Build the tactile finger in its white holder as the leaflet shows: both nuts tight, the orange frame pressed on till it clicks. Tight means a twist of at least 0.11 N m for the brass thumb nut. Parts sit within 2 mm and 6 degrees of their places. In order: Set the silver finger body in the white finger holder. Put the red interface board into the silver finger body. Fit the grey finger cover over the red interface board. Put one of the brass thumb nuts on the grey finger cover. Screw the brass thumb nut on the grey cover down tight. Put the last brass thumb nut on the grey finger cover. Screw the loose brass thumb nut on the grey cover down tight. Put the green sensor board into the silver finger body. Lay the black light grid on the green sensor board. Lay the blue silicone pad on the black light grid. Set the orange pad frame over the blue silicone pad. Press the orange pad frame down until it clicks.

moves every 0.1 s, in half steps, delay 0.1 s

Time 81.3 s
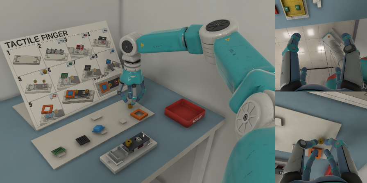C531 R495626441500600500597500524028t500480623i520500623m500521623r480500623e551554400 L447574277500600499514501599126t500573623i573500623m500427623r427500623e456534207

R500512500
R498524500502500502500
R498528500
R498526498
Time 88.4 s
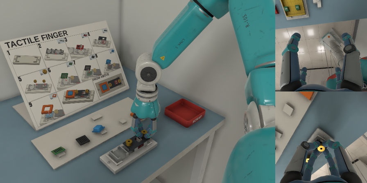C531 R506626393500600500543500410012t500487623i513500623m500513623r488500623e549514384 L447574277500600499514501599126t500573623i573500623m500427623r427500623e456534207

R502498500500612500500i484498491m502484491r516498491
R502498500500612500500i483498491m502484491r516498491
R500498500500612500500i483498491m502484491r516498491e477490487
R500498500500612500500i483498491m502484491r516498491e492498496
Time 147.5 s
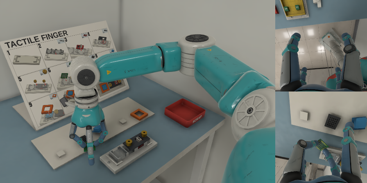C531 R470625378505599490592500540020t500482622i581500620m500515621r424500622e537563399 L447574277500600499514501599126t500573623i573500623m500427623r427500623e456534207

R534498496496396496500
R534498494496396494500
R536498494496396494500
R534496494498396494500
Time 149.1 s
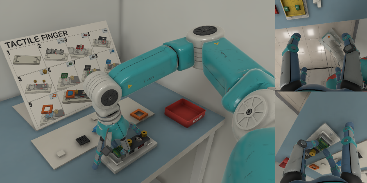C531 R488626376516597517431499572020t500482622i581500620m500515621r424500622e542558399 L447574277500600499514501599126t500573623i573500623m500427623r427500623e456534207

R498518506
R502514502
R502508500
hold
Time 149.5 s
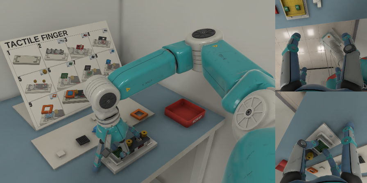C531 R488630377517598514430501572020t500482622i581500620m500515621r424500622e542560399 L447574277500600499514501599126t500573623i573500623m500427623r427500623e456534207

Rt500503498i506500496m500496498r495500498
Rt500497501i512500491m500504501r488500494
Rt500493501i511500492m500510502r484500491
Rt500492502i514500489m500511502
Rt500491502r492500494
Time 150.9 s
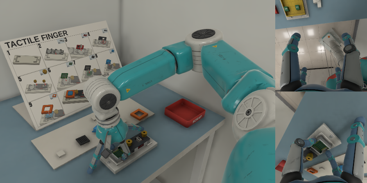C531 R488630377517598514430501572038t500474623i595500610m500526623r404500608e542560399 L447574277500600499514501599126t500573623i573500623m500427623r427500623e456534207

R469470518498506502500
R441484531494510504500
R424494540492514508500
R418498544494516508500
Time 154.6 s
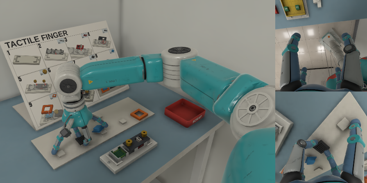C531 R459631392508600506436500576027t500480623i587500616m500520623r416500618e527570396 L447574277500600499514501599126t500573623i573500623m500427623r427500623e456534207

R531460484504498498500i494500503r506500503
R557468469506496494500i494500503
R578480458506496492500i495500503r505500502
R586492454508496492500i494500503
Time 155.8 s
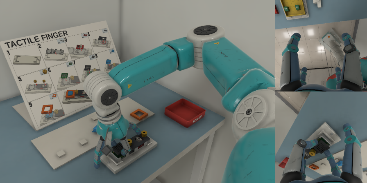C531 R488626377517597516431500572027t500480623i576500622m500520623r425500621e542558399 L447574277500600499514501599126t500573623i573500623m500427623r427500623e456534207

R502506500500498498500
R502516498502498498500
R500518498
R500512500
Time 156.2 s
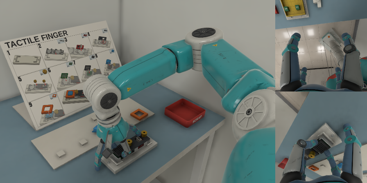C531 R488629377517597517430500572027t500480623i576500622m500520623r425500621e542559399 L447574277500600499514501599126t500573623i573500623m500427623r427500623e456534207

hold
R502500500t500507497m500489495
Rt500503499m500496499
Rt500499500m500501500
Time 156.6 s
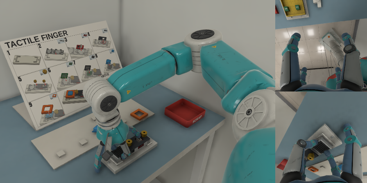C531 R488630377517597517430500572028t500479623i576500622m500520623r425500621e541561399 L447574277500600499514500599126t500573623i573500623m500427623r427500623e456534207

Rt500498500m500503500
Rt500497499m500504500
Rt500497500m500504500
Ri504500498r496500498
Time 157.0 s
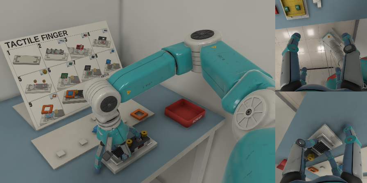C531 R488630377517597517430500572034t500476623i576500622m500523623r425500621e541561399 L447574277500600499514501599126t500573623i573500623m500427623r427500623e456534207

Ri511500494r490500495
Ri512500493r485500491
Ri511500493m500501500r486500491
Ri511500493
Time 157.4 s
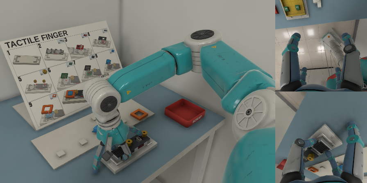C531 R488630377517597517430500572037t500475623i585500617m500525623r414500616e541561399 L447574277500600499514501599126t500573623i573500623m500427623r427500623e456534207

Ri508500494r494500496
Ri507500495r496500497
R502494500r497500497
R502480500r497500498
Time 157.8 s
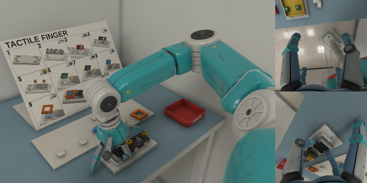C531 R488630377517597517430500572038t500475623i595500609m500526623r406500610e541561399 L447574277500600499514501599126t500573623i573500623m500427623r427500623e456534207

R498464504498498500500t500503500i501500499m500497500
R485466527492494496500t500504498m500494498r499500500
R470478549484488495500t500502500m500497500r501500500
R461490564480484493500t500503499m500496499
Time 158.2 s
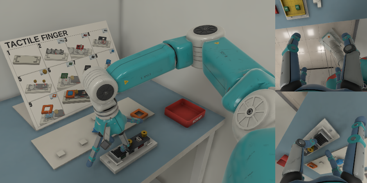C531 R486625380518597514428504569032t500478622i595500609m500523623r404500608e542558399 L447574277500600499514500599126t500573623i573500623m500427623r427500623e456534207

R455496570478480491500t500498501m500501501
R455498570478480491500t500499500i502500498r498500498
R455498568480480491500r498500498
R459500564481480489500r498500498
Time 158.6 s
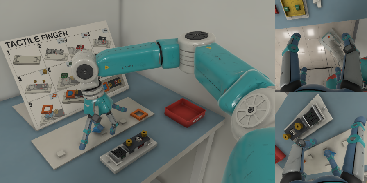C531 R475624397525597499419521555032t500477623i595500610m500522623r407500612e533563398 L447574277500600499514500599126t500573623i573500623m500427623r427500623e456534207

R465500558484482491500
R474504543488486493500r498500498
R485506527494490494500r495500496
R493504512
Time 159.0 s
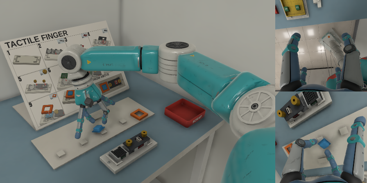C531 R469625407531595492416531543032t500477623i595500610m500523623r408500613e522568394 L447574277500600499514500599126t500573623i573500623m500427623r427500623e456534207

hold
hold
hold
R500510500500500504500
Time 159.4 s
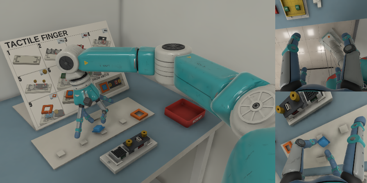C531 R468625407531595492415531543032t500477623i595500610m500523623r404500609e521568394 L447574277500600499514501599126t500573623i573500623m500427623r427500623e456534207

R498522500502498506500
R502528500
R506524498
R504514498
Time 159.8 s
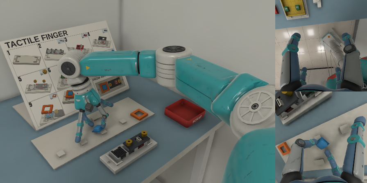C531 R468631407529595494414529542032t500477623i595500610m500523623r404500609e522571394 L447574277500600499514501599126t500573623i573500623m500427623r427500623e456534207

R502504498
hold
Rt500503500i501500499m500496500
Rt500504500m500495500
hold
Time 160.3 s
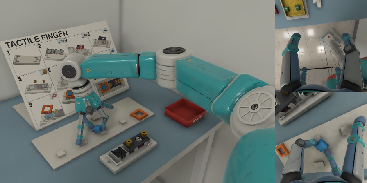C531 R468632407529595494414529542031t500477623i595500610m500522623r404500609e523571394 L447574277500600499514501599126t500573623i573500623m500427623r427500623e456534207

Rt500504500i502500498m500495500
Rt500504500m500495500
Rt500504500m500495500
Rt500499500m500494499
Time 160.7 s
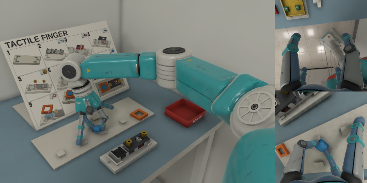C531 R468632407529595494414529542023t500481623i594500610m500518624r404500609e523571394 L447574277500600499514501599126t500573623i573500623m500427623r427500623e456534207

Rt500503498i502500498m500494497
R502498500t500507497i500500499m500489495r502500501
Rt500511495i497500502m500486492r505500504
Ri495500504m500487493r507500506
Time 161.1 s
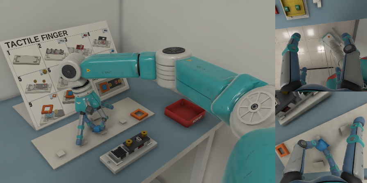C531 R468632407529595493414529542020t500482623i593500612m500516624r406500610e522571394 L447574277500600499514501599126t500573623i573500623m500427623r427500623e456534207

Ri495500504m500486493r506500504
Ri497500502r504500503
Rt500509496i498500501
Rr505500503
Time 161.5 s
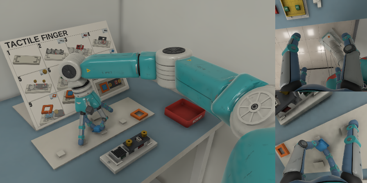C531 R468632407529595493414529542020t500483623i586500617m500516623r413500616e523571394 L447574277500600499514501599126t500573623i573500623m500427623r427500623e456534207

R502494500i497500502r502500501
R502480500i495500503
R504466496500502502500r502500501
R517464477504508506500i497500501r504500502
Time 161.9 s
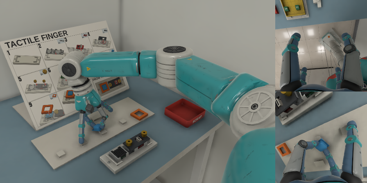C531 R468629407529596493414529543020t500483623i583500619m500516623r416500618e523570394 L447574277500600499514501599126t500573623i573500623m500427623r427500623e456534207

R532470456510514510500
R543482442515520513500i498500501r504500502
R547492434515522515500i496500502r504500502
R547496428515522515500
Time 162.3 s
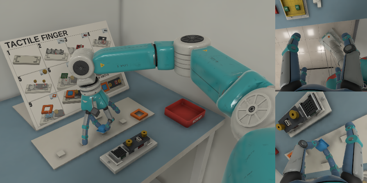C531 R475625397521598499418518554020t500483623i580500620m500516623r420500620e534564398 L447574277500600499514501599126t500573623i573500623m500427623r427500623e457534207

R547496430517522515500
R545496434515520513500
R541498440512518509500
R532498452510514508500i499500500r502500501
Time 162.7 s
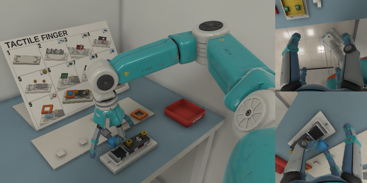C531 R486625381510599509427501569020t500483623i577500622m500516623r423500621e546554399 L447574277500600499514501599126t500573623i573500623m500427623r427500623e456534207

R521496469508510506500
R511496483
R506498494500502500500
hold
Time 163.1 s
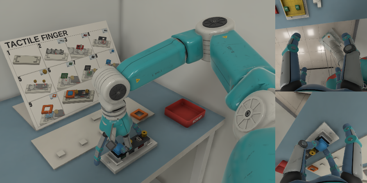C531 R489625376508599513430497572020t500483623i575500622m500516623r424500622e547553399 L447574277500600499514501599126t500573623i573500623m500427623r427500623e456534207

hold
R500504500502500500500
R500510500504498498500
R500512500
R500508500
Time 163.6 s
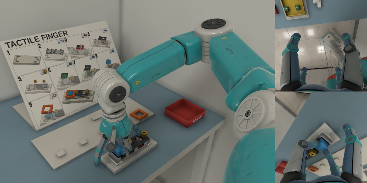C531 R489626376509599514430497572020t500483623i576500622m500516623r424500622e546554399 L447574277500600499514501599126t500573623i573500623m500427623r427500623e456534207

R502504500
Rt500507498m500489495
Rt500502499m500496498
Rt500499500m500501500
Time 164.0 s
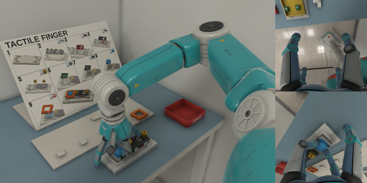C531 R488628377509599514430497571020t500483623i576500622m500516624r424500622e546555400 L447574277500600499514501599126t500573623i573500623m500427623r427500623e456534207

Rt500498500m500502500
Rt500496500m500503500
Rm500503500
hold
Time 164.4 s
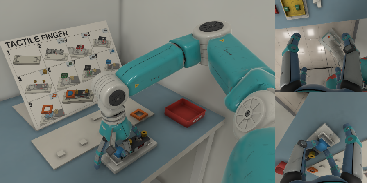C531 R488628376509599514430497571025t500480623i576500622m500518624r424500622e546555400 L447574277500600499514501599126t500573623i573500623m500427623r427500623e456534207

Rt500500499i508500496m500503500r492500496
Rt500501500i514500492r488500493
Rt500500501i514500492r486500491
Rt500500501i513500491r487500491
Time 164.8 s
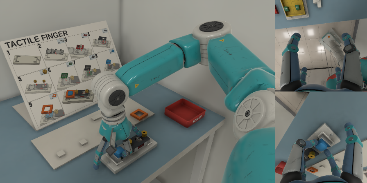C531 R488628376509599514430497571029t500479623i584500617m500521624r417500618e546555400 L447574277500600499514501599126t500573623i573500623m500427623r427500623e456534207

Rr490500492
Ri506500495
R500494500i504500497r496500497
R502478502
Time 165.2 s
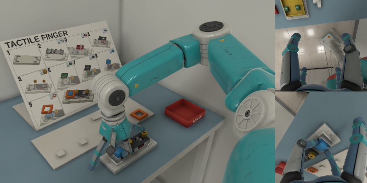C531 R488628376509599514430497571030t500479623i593500611m500522624r406500610e546555400 L447574277500600499514501599126t500573623i573500623m500427623r427500623e456534207

R502460508500504500500t500497500m500503500
R510460532498522500500t500488500m500511500
R517472559496542502500t500487500m500512500
R524486577496554502500m500510499
